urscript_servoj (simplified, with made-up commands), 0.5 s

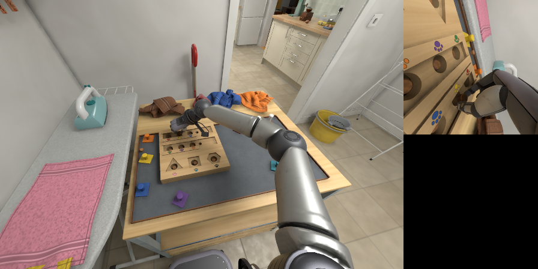R joints 88 34 87 75 -70 -45 -66, 616 -15 909, 41 3 -91, -2 100 3, 6, tips 13 25 105, 13 50 106, 5 37 58, -8 34 51. Torso joints 728. Base. Head -12 47. Camera 129 -19 1400, 67 -15 -73, -21 -98 0
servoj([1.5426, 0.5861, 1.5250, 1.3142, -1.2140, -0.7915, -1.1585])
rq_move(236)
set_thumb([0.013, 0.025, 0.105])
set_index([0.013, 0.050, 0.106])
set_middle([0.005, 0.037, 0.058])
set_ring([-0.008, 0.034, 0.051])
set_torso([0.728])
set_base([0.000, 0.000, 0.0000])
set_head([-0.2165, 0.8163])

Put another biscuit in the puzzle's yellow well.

servoj([1.5267, 0.5814, 1.5216, 1.3060, -1.2120, -0.7763, -1.1830])
rq_move(255)
set_thumb([0.014, 0.032, 0.104])
set_index([0.014, 0.044, 0.104])
set_ring([-0.008, 0.034, 0.052])
